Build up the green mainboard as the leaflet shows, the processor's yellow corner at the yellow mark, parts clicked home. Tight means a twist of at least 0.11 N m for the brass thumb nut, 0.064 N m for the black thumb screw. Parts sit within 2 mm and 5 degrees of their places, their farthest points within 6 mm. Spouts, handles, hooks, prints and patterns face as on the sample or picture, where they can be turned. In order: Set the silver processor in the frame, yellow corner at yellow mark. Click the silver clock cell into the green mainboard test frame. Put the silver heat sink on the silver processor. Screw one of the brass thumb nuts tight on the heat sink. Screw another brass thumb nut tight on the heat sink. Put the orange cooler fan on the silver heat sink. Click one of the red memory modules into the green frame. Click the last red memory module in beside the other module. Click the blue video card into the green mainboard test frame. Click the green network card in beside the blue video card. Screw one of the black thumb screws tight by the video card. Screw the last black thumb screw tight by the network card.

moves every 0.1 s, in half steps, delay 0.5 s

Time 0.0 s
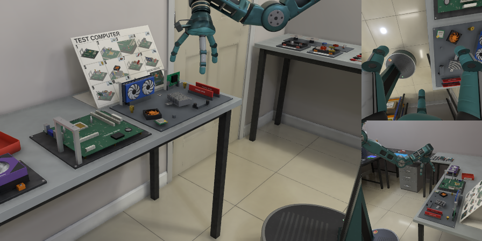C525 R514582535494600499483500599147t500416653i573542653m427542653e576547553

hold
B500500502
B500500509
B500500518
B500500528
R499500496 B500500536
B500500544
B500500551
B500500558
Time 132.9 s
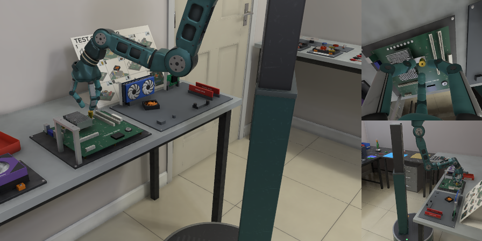C525 R421623540498600501600502501032t500475652i521512653m479512653e502577520

R576520572521490500500
R573520572515490487500
R573520572508490478500
R573520572494488468500
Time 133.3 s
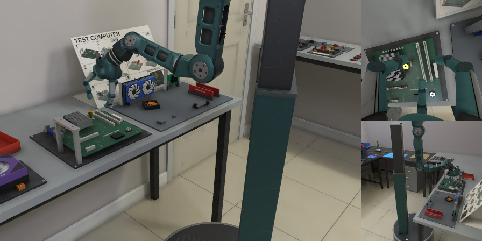C525 R433622551471595512596527511072t500454653i538522653m462522653e523580513

R569518570482488460500
R559516561478492461500
R544514546477494470500
R529510531480494480500
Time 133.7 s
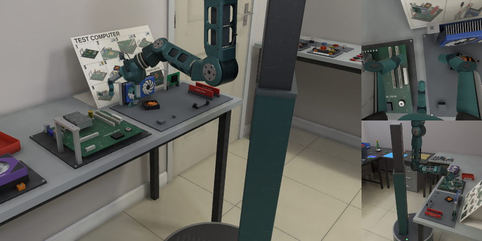C525 R450626567466591524593529523081t500451653i542524653m457525653e529580507

R520506520487496487500
R512506511492498491500
R508506506495500494500
hold
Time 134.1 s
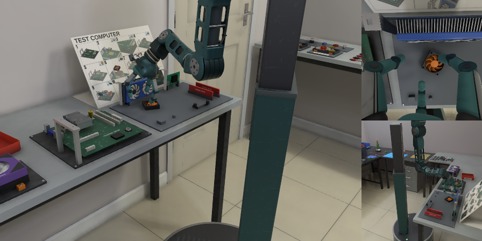C525 R466630581488598512595508529081t500451653i542524653m457525653e520580520

hold
hold
hold
hold
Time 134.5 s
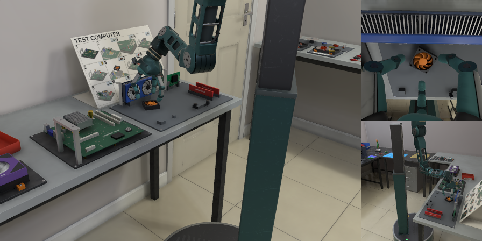C525 R471632585499600501595501532081t500451653i542524653m457525653e516578530

R501510502
R503522503500498500500
R501528502
R500528500
R500522500
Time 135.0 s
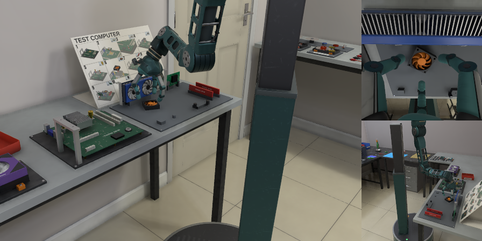C525 R471632586500600500595500532081t500451653i542524653m457525653e515578531

R500516500
R500510500
hold
hold
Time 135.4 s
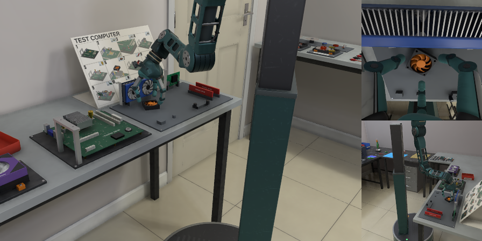C525 R472636586500600500595500532081t500451653i542524653m457525653e515578532

hold
Rt500506500i495497500m505497500
Rt500511500i490494500m510494500
Rt500503499i496498499m504498499
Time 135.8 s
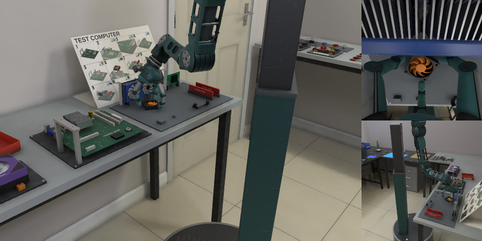C525 R472640586500600500595500532081t500451653i542524653m457525653e515578532

Rt500511498i486492497m514492497
Rt500517495i478487492m522487492
Rt500522494i472484489m528484489
Ri472484489m528484489
Rt500517495
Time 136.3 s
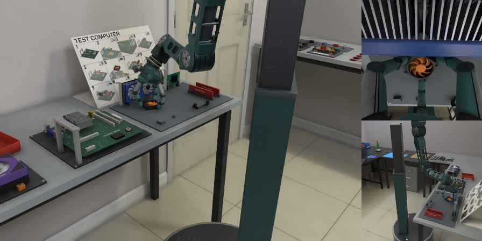C525 R472640586500600500595500532068t500458653i537521653m463522653e515578532

R500498500
R500494500
R500490500
R500486500
R500486500
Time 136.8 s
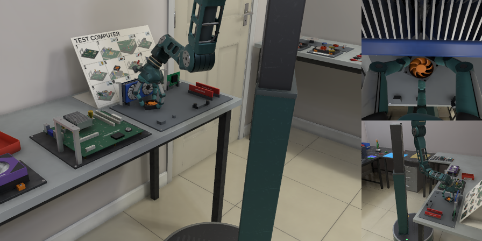C525 R472640586500600500595500532062t500463651i535520652m465520652e515578532

R500486500
R500490500
Ri472485489m528485489
R500498500i472485489m528485489
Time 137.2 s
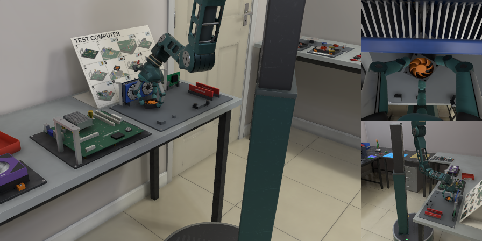C525 R472639586500600500595500532062t500463651i535520652m465520652e515578532

Ri472485489m528486489
Ri472486489m528486489
Ri471486489m528486490
Ri471486489m528486490
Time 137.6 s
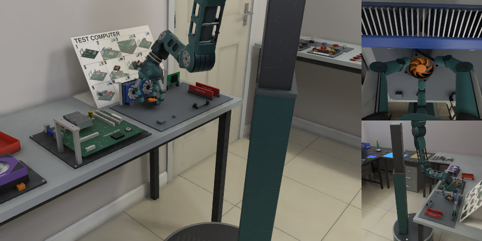C525 R472636586500600500595500532062t500463651i535520652m465520652e515578532

R500490500i471486489m528486490
R499472498i471486489m529486490
R495446497504492502500i471486489m529486490
R485422494511480507500i471486489m529486490
R477418491516466510500i471486489m529487489
R468434487523452512500i471486489m529487489
R463456487527444514500i471487489m529487489
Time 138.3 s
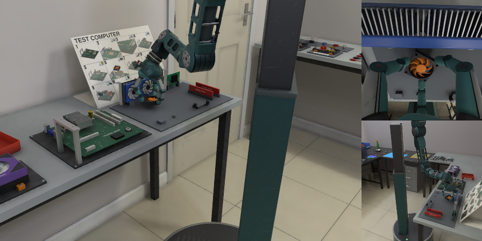C525 R472635586500600500595500532062t500463651i535520652m465520652e515578532

R462474485529442512500i471487489m529487489
R463486484530444511500i471487489m529487489
R463492484532444510500i471487489m529487489
R463494484533444509500i471487489m529487489
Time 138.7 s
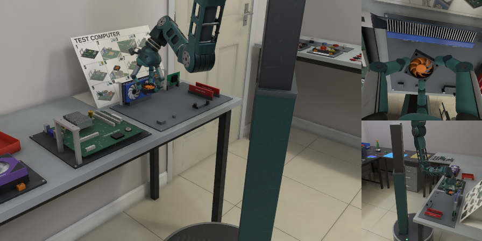C525 R469620585495600507589501546062t500463651i535520652m465520652e515578531

R465496483534446506500i471487489m529487489
R465496483537446503500i470487489m529488489
R466496484538446502500i470487489m529488489
R466498481537446500500i470488489m529488489
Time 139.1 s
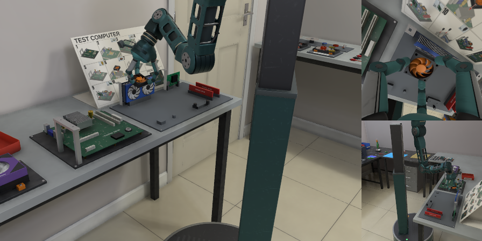C525 R460613583479595524562494579062t500463651i535520652m465520652e514578528

R466496481537448498500i470488489m530488489
R466494481540448495500i470488489m530488489
R465496480540448492500i470488489m530488489
R466496479539450491500i470488489m530488489
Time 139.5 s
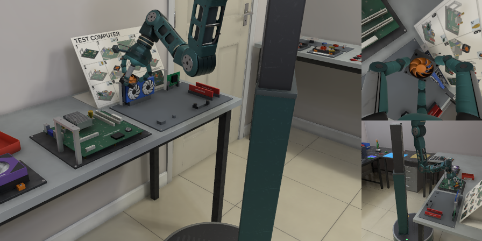C525 R451612579462585536525473593062t500463651i535520652m465520652e515579525

R469496479539450488500i470488489m530488490
R469494479540450485500i470488489m530488490
R468494477540450482500i470488489m530488490
R469494476540452482500i470488489m530488490
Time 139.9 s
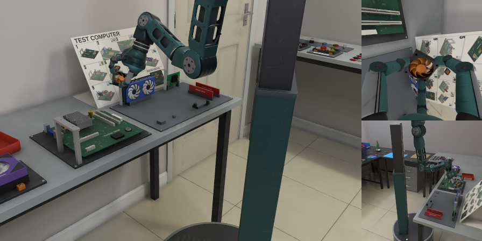C525 R444611575448575541488446583062t500463651i535520652m465520652e515579522

R471494475539452481500i470488489m530488489
R471494475539452478500i470488489m530489489
R472494476539452478500i470488489m530489489
R474494475539452481500i469488489m530489489
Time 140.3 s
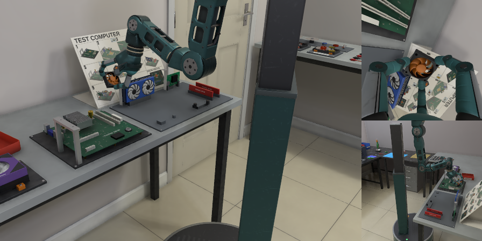C525 R436610571438568540455428552062t500463651i535520652m465520652e514579520

R475494474539452481500i469488489m530489489
R477494472539452478500t500516495i469488489m531489489
R478492471538452476500i469488489m531489489
R478494471536452475500i469488489m531489489
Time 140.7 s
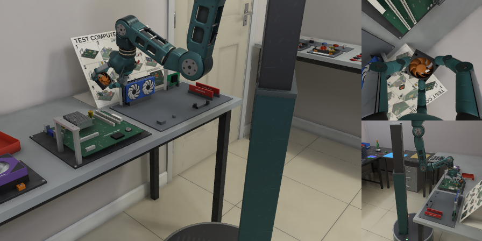C525 R429608565434566537432427508062t500463651i535520652m465520652e512579519

R480494473532452473500i469488489m531489489
R481494471531450471500i469488488m531489489
R483494470530450470500i469488488m531489489
R483492470527450470500i469488488m531489489
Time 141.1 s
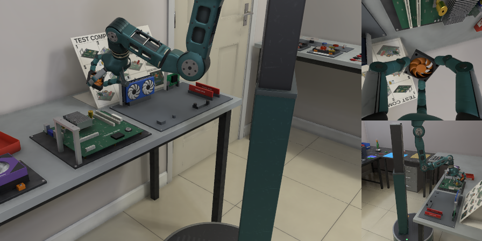C525 R424607559432567531427444461062t500463651i535520652m465520652e510579517

R484492472524448469500i469488488m531489489
R485494473523448468500i469489488m531489489
R486494470521448469500i469489488m531489489
R487494469517446467500i469489488m531489489
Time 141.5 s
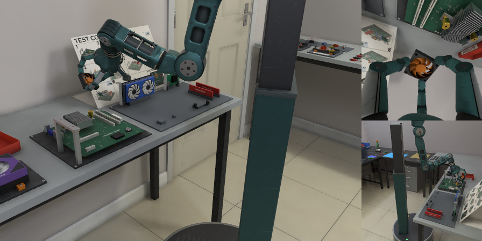C525 R419606553436573524440473425062t500463651i535520652m465520652e508579516

R488494471516444466500i469489488m531489488
R490494472514444467500i469489488m531489488
R490498469510444468500t500515495i468489488m532489488
R491504468507444468500i468489488m531489489
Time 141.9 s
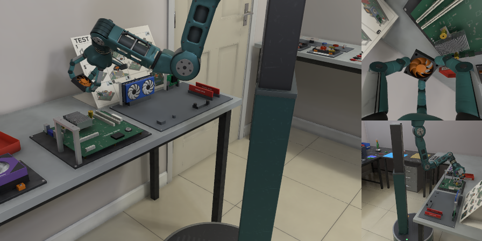C525 R416604546447583516471500404062t500463651i535520652m465520652e504578515

R491510471506444466500i468489488m532489488
R493528470504446468500i468489488m532489488
R494552471501448470500i468489488m532489488
R496564477499458477500i468489488m532489488
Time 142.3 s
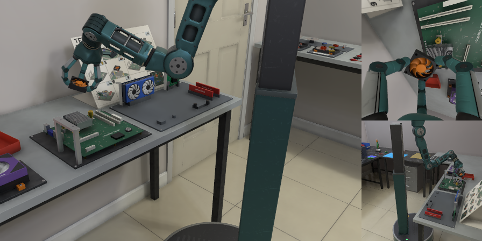C525 R414603539465593509515515402062t500463651i535520652m465520652e498576514

R498560488497476487500i468489488m532489488
R500550494498490494500i468489488m532489488
R502538499500496500500i468489488m532489488
R502526499i468489488m532489488
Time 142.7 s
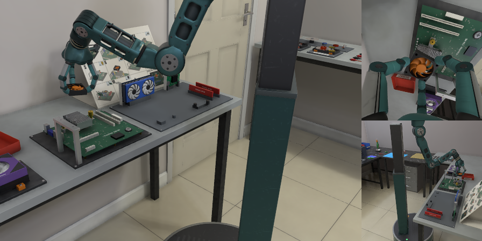C525 R413607532487599503557510418062t500463651i535520652m465520652e492574514

R500516500500500500500i468489488m532489488
R500508500i468489488m532489488
Ri468489488m532490488
R500500500i468489488m532490488
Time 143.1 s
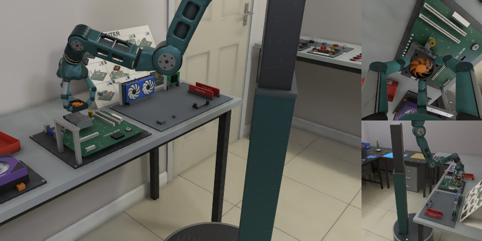C525 R412620529499600500574501432062t500463651i535520652m465520652e491574515

Rt500514496i468489488m532490488
Ri468489488m532490488
Ri468489488m532490488
Ri468489488m532490488
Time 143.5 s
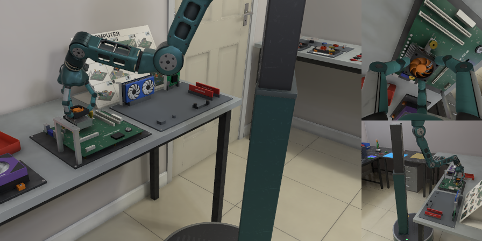C525 R412624529499600500574501433062t500463651i535520652m465520652e492574514

Ri468489488m532490488
Ri468489488m532490488
Ri468490488m532490488
R501500502i468490488m533490488
R501502502502500499500i467490488m533490488
R500506500i467490488m533490488
R500508500i468490488m532490488
R500508500i468490488m532490488
R502508499i468490488m533490488
R502506499i467490488m533490488
R500506500i467490488m533490488
